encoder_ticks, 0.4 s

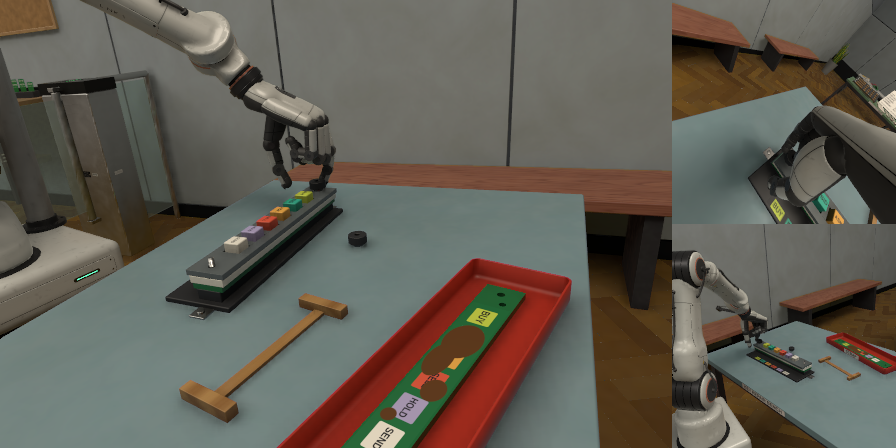R joints -50 8 115 -29 26 25, 449 441 922, -1 0 -100, 82 58 0, 30, tips 21 31 177, 20 104 178, 9 61 106, -14 57 94, -31 56 84. Torso joints 438. Base. Camera 1041 -253 1182, -56 74 -37, 81 57 -9
1484,2136,3356,1723,2348,2338,30,21,31,177,20,104,178,9,61,106,-14,57,94,-31,56,84,438,0,0,2048

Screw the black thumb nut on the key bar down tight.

1481,2156,3333,1687,2358,2376,31,21,31,177,20,104,178,9,61,106,-14,57,93,-30,56,84,438,0,0,2048
